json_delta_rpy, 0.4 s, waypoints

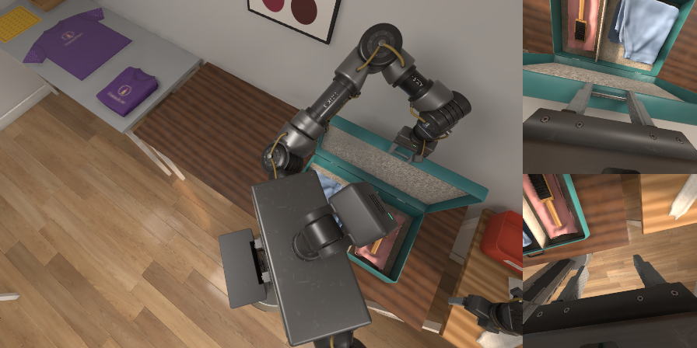R 546 -293 361, 0 0 -100, 66 -75 0, 81. L 521 238 476, 2 2 -100, -67 75 0, 60. Base. Camera -48 -41 1261, 7 39 -92, 97 -24 -3

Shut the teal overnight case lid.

{"right": {"position": {"x": -1.1, "y": 0.0, "z": 0.6}}, "left": {"position": {"x": -5.2, "y": -2.7, "z": -0.7}, "rotation": {"roll": -0.6, "pitch": 0.6, "yaw": -0.4}, "grip": 0.45}, "base": {"forward": 0.3, "left": 0.0, "turn_left": 0.0}}
